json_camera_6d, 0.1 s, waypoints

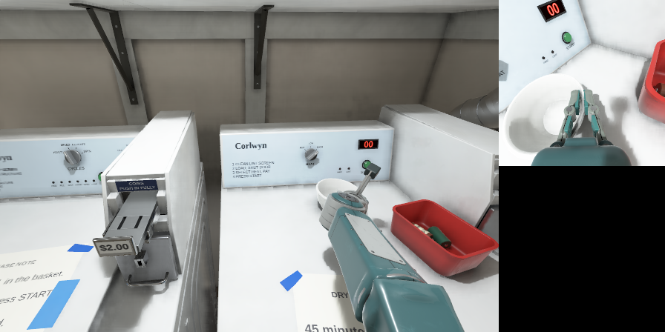R 290 85 639, 55 -5 83, 76 43 -48, 5. Base. Head 84 29. Camera 1510, 0 -88 -48
{"arm": {"position": [0.290, 0.085, 0.639], "rotation": [0.339, -0.900, -0.273, 0.763, 0.433, -0.480], "gripper": 0.005}, "base": [0.000, 0.000, 0.000], "head": [1.468, 0.499]}

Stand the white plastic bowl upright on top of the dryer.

{"arm": {"position": [0.290, 0.085, 0.639], "rotation": [0.338, -0.901, -0.271, 0.761, 0.431, -0.484], "gripper": 0.039}, "base": [0.001, 0.000, 0.000], "head": [1.462, 0.497]}
